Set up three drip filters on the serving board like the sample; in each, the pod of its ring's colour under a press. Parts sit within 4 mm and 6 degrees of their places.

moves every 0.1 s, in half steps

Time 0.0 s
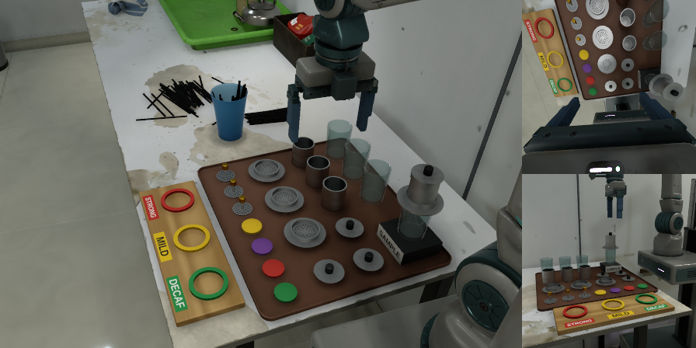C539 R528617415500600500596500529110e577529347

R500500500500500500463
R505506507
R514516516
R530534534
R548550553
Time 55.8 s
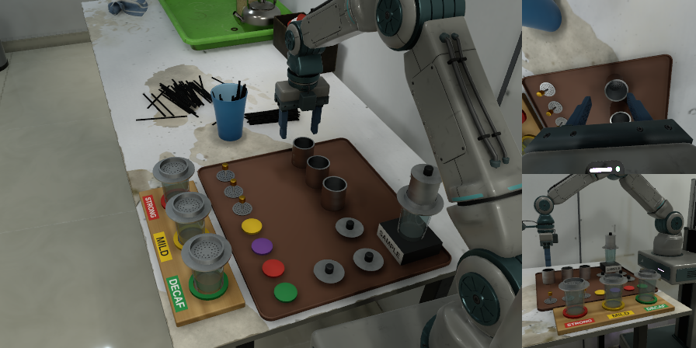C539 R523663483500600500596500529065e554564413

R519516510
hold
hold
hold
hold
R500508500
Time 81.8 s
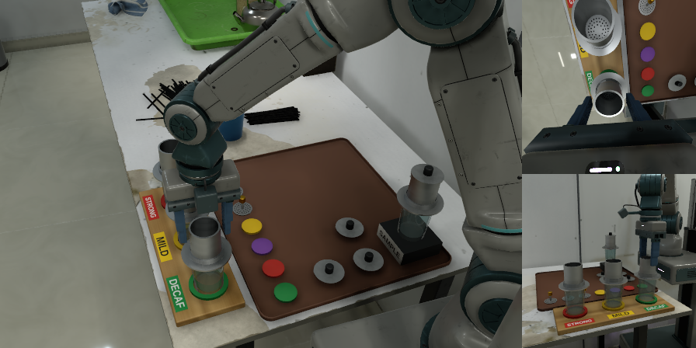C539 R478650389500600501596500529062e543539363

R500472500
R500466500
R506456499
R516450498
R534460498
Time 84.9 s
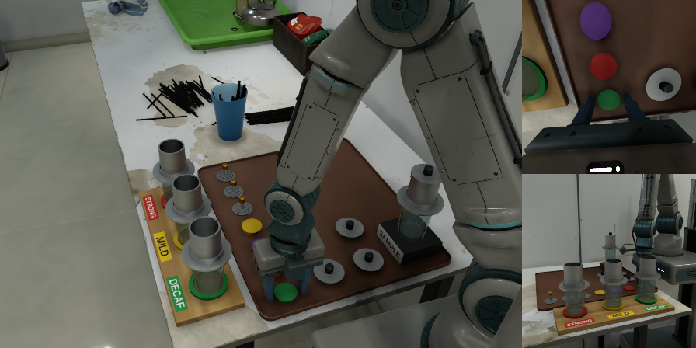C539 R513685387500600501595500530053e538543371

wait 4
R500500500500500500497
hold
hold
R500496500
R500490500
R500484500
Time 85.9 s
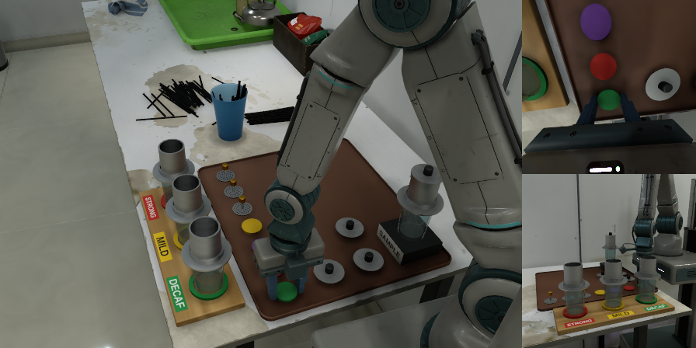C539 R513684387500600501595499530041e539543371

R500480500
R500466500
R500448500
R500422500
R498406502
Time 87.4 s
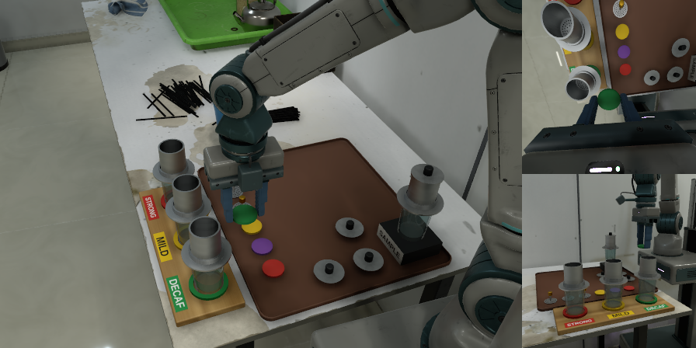C539 R492639391500600501595500530041e557533358

R415490517
R432502513
R457516509
R475524505
R490518503
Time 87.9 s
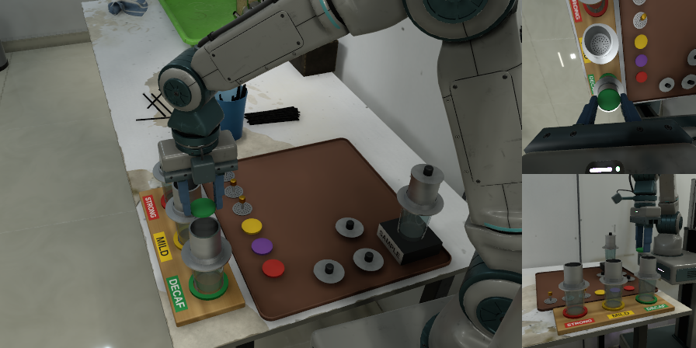C539 R477641394501600501595499530041e546538363

hold
R500500500500500502500
hold
hold
hold
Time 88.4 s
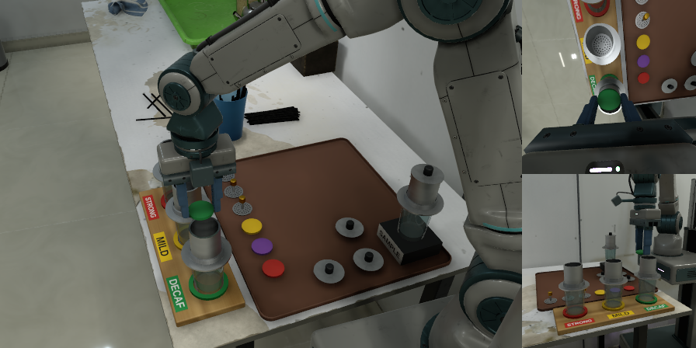C539 R476642394500600501595500530041e545538364

R506502487
R510506473
R510510471
R507512481
R503514492
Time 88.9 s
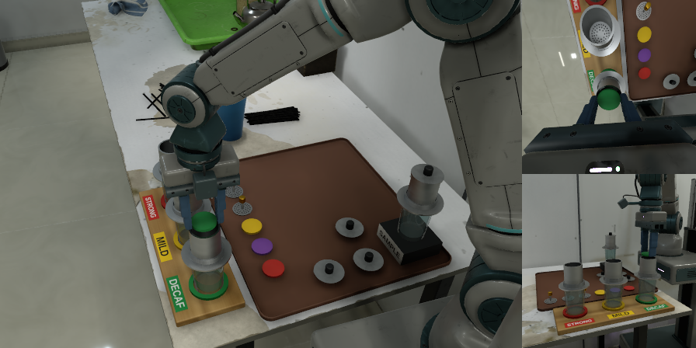C539 R478644390500600501595500530041e546537362

R500512498
R500510500
hold
R502502500
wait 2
R500500500
hold
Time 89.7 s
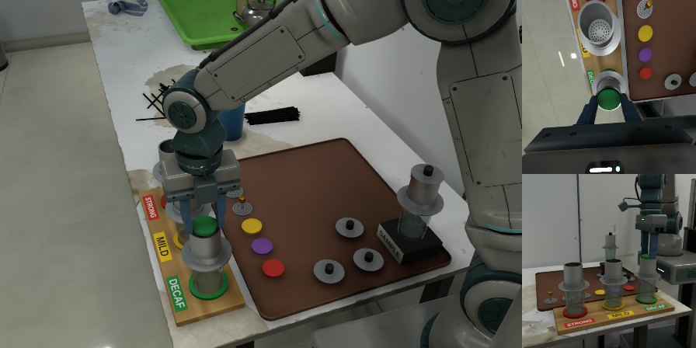C539 R478646389500600501595500530041e545538362

R500500500500500500507
hold
hold
hold
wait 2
R500494500
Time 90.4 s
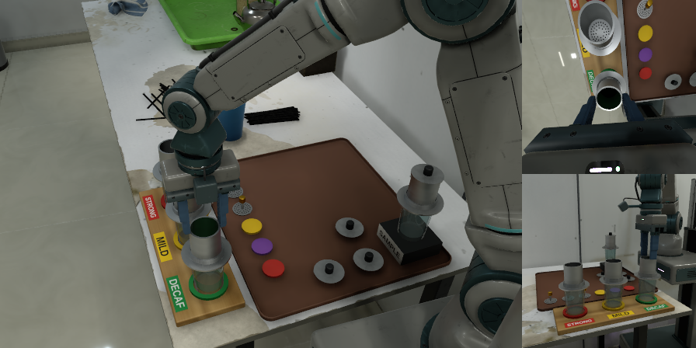C539 R478646389500600501595500530048e545538362

R500484500
R504468501
R512458504500498500500
R525462511
R540476517500498500505
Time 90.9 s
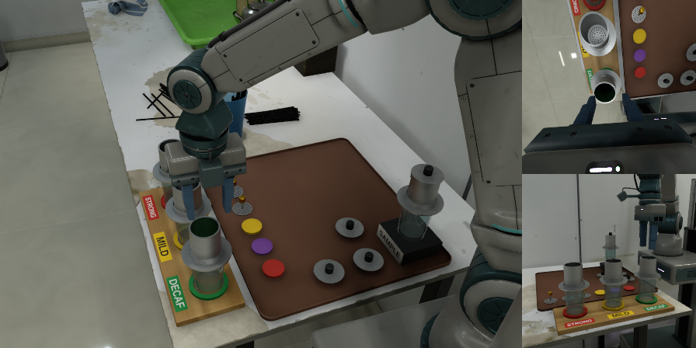C539 R481638391500600501595500531048e550535360

R557500524
R571522527
R577542530500498500500
R575554530
R565564525500498498500
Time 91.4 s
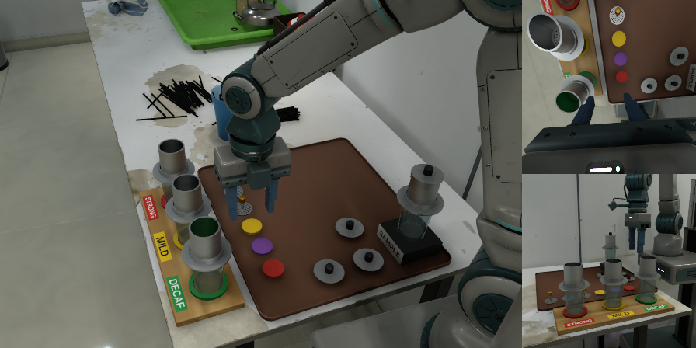C539 R499646397499600501595500532053e557533360

R554572521500498498500
R540580515
R531588512500498500500
R521596507
R512600504
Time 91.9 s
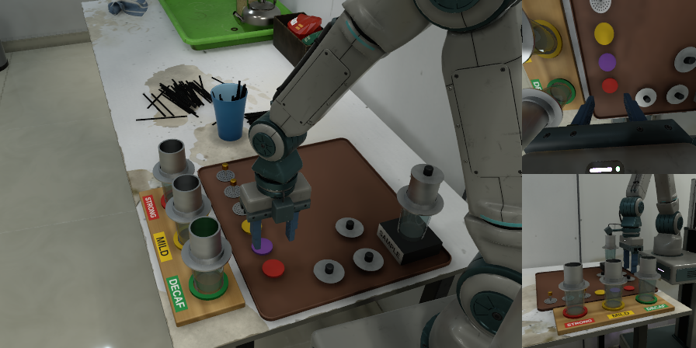C539 R507668400500600500594500534053e550537369

R506584503
R502560500
R500530500
hold
R500500500500498500500
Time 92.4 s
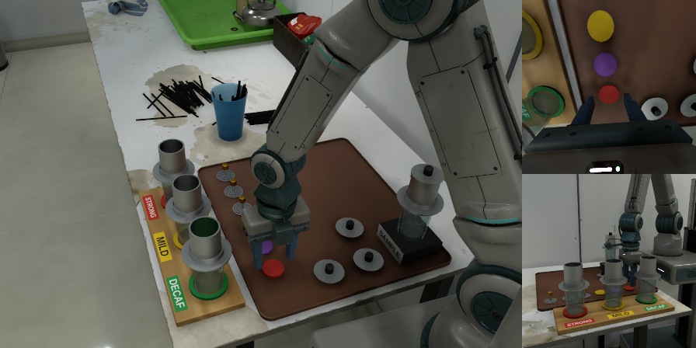C539 R507679401500600501594500534053e542543376

hold
R500500500
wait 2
R500510500
R500520500
R500530500
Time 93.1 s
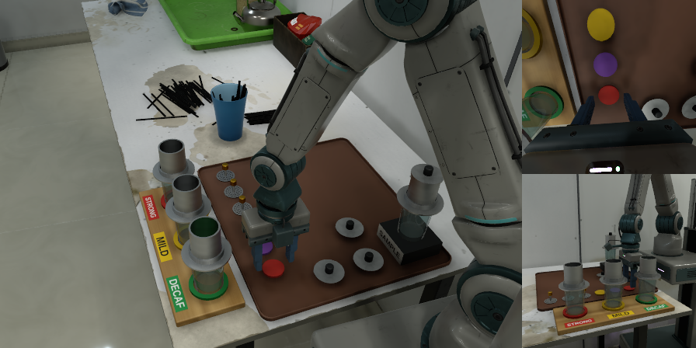C539 R507681401500600500594499534053e540544377

R500528500
R500520500
hold
hold
R500498500500500502486
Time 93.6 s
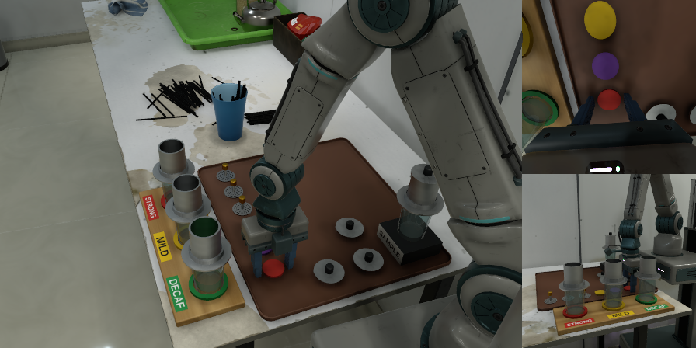C539 R507685401500600501594499534053e538547379

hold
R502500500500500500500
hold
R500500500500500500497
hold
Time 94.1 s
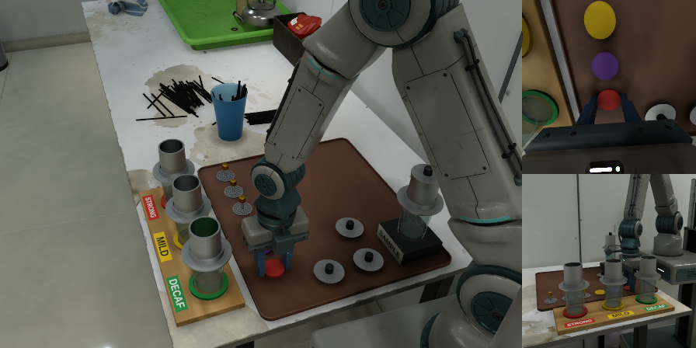C539 R507685401500600501594500534041e538547379

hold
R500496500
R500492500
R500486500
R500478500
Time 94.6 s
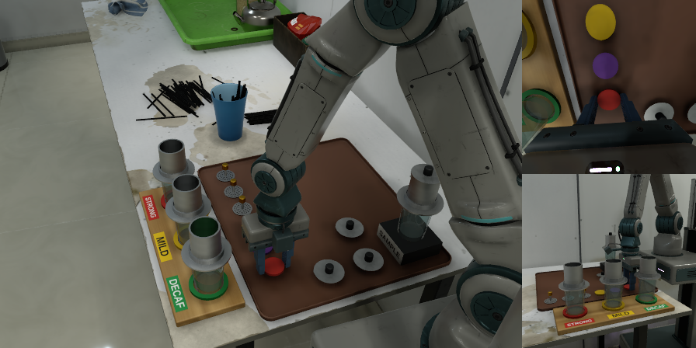C539 R507683401500600500594500534041e539546378

R500460500
R500440500
R500418502
R498404504500500500506
R493404507
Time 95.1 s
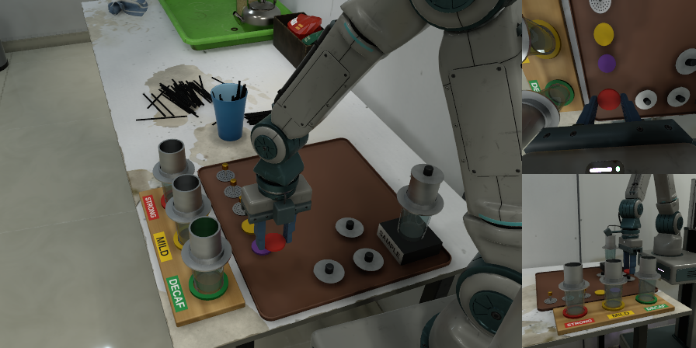C539 R507664401499600501594500534041e550538370

R486414512500500498500
R477426521
R466434530
R456444541
R445452549
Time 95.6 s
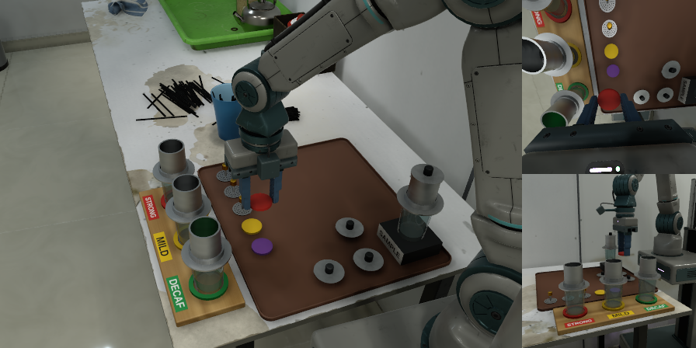C539 R499647408500600501594499534041e555535365

R436464558
R429472566
R422478573
R417480578
R413480580
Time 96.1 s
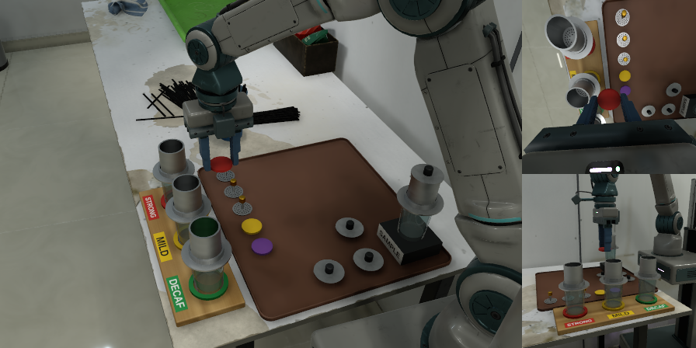C539 R480640426501600500594499534041e544542376

R413480582
R413482582
R413486580
R420496572
R432508562
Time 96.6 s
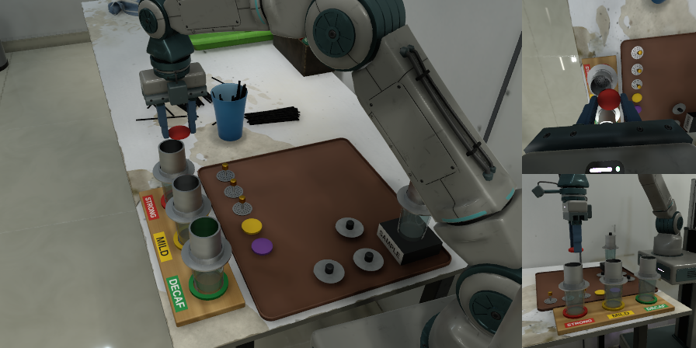C539 R460637445501600500594499534041e528560390

R454520544
R472528527
R489520511500500502500
hold
hold
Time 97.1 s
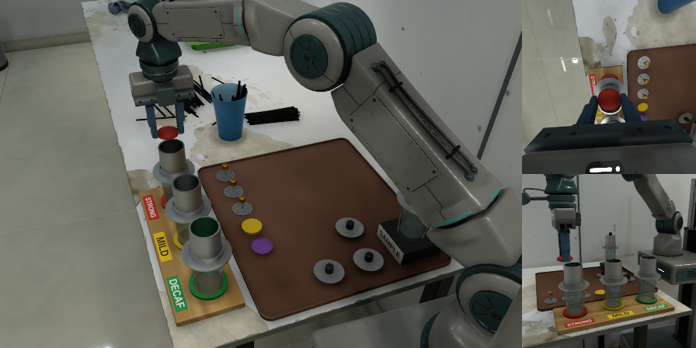C539 R454642450500600501594499535041e522570395

hold
hold
R506502487
R512506473
R512508471
R508510481
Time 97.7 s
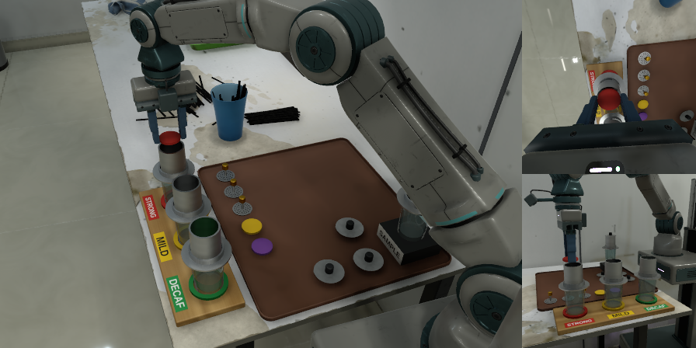C539 R456642447500600501594500535041e523566393

R503512492
R502512498
R500510500
R500508500
hold
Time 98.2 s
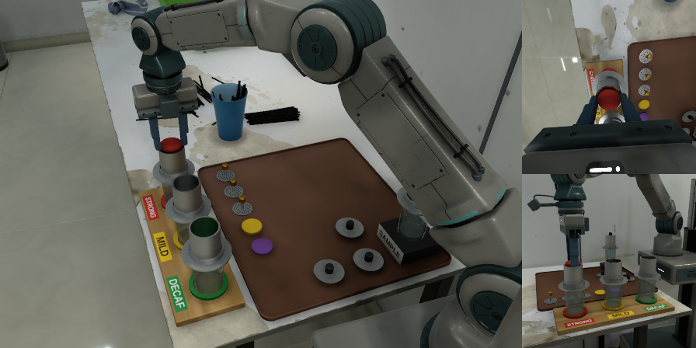C539 R456645445500600500594500534041e523566393

hold
hold
R502500500500500500510
R502500500500500500507
hold
hold
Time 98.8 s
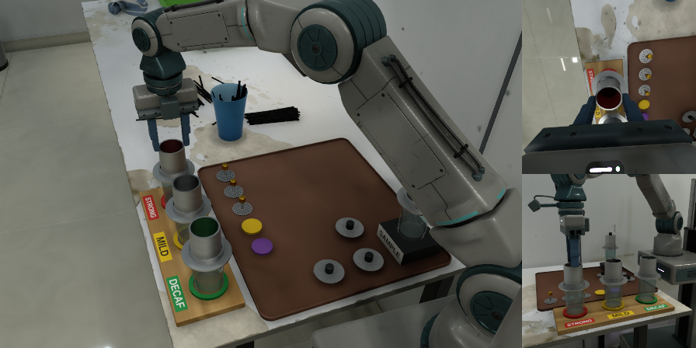C539 R456645445500600500594500534048e524566393

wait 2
R500492500
R500484500
R504470499
R511464495
R528468489
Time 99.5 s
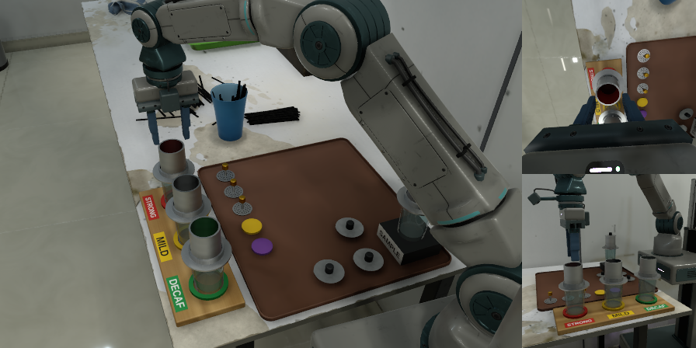C539 R457641445500600501594500534048e525564392

R545482482500500500505
R564506476
R575530469
R585550467
R589560465
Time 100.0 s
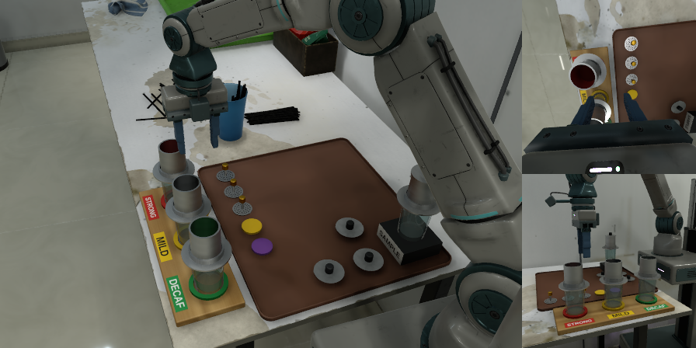C539 R473644438500600501594500534053e535552386

R587566465
R581572466
R570578471
R560582475500498500500
R546584484
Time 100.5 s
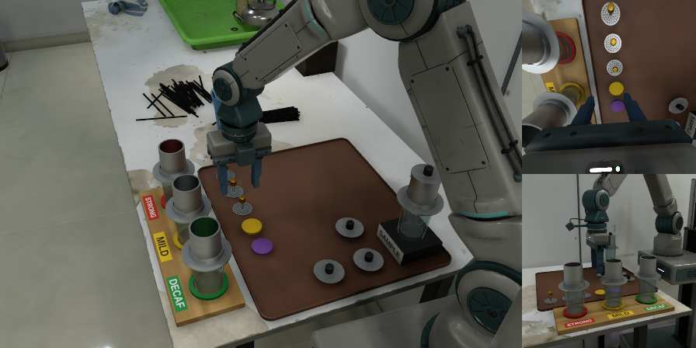C539 R492663431500600501594500535053e542548385

R534584488
R519574492
R507556495
R502530498
hold
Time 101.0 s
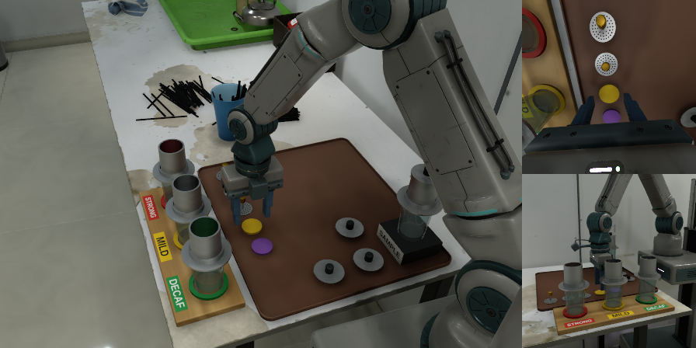C539 R497679429500600500594500535053e538553390

R500500500
hold
hold
R500510500
R500520500
R500528500
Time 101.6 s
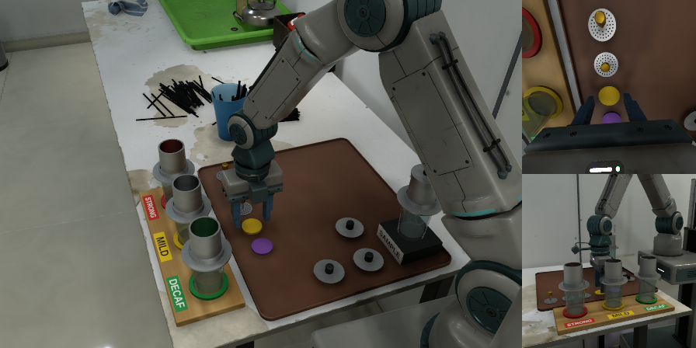C539 R497681429500600501594500535053e537554391

R500528502
R502520500
hold
hold
R500500500500500500486
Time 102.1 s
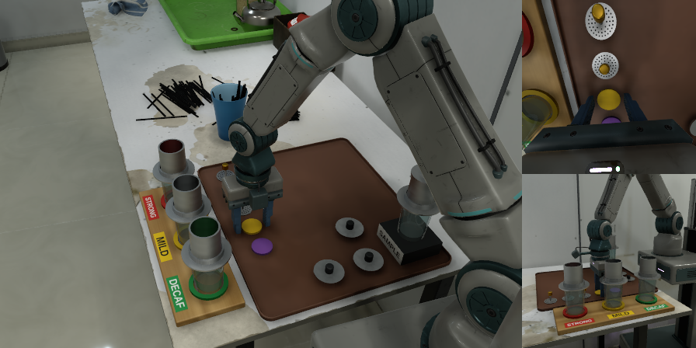C539 R497685429500600501594500535050e535556392

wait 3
R500500500500500500497
hold
hold
R500496500
R500490500
R500484500
R500480500
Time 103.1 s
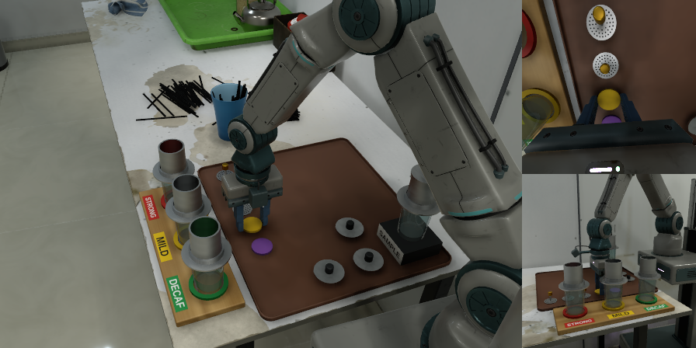C539 R497683429500600501594500535041e536555392

R500462500
R500442500
R500414500
R498398500
R490394499
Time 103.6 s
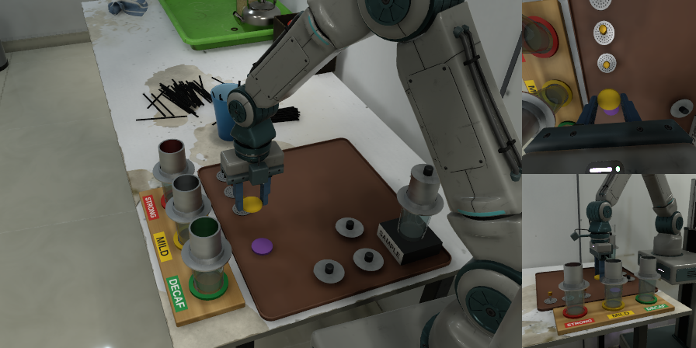C539 R497666429500600501594500535041e543547385

R480402495
R469414494
R461424491
R451438490
R441448486
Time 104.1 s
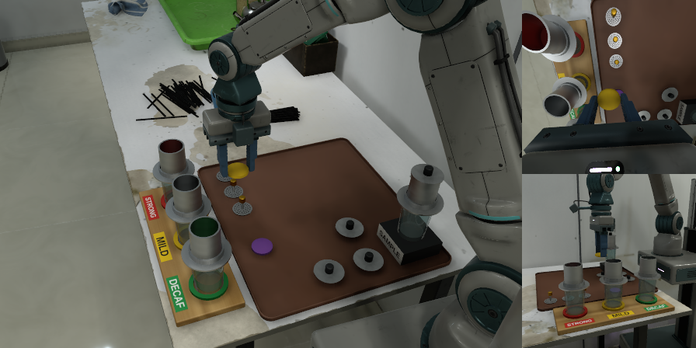C539 R488645427500600501594500535041e546542377

R426458482
R416466481
R415480483
R427496485
R449512487
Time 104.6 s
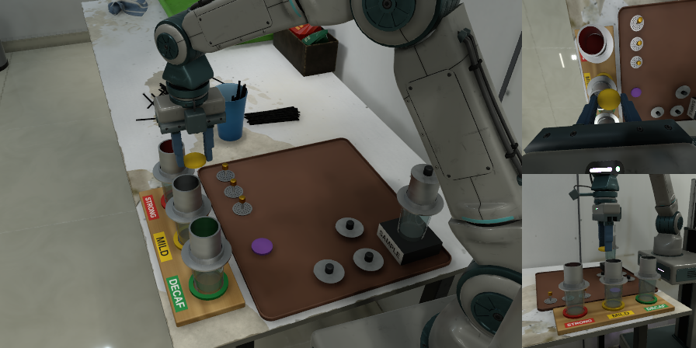C539 R469638423500600500594500535041e537547378

R471524492
R488520498
hold
hold
hold
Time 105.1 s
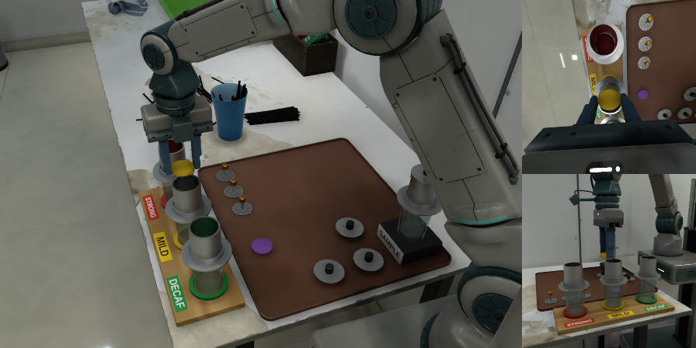C539 R465642422500600501594500535041e534549379

hold
R506502487
R511506475
R512508473
R508510481
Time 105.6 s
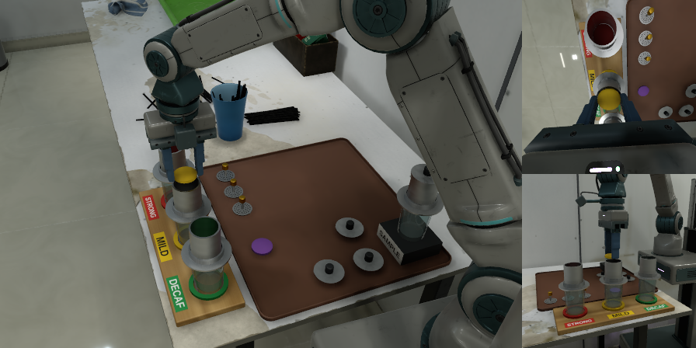C539 R467643418500600501594500535041e535547377

R503512490
R501514496
R500512500
R500508500
hold
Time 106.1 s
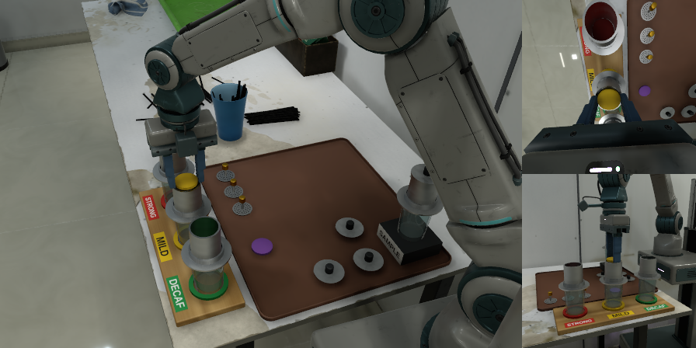C539 R467646417500600501594500535041e535547377

hold
hold
R502500500500500500507
hold
hold
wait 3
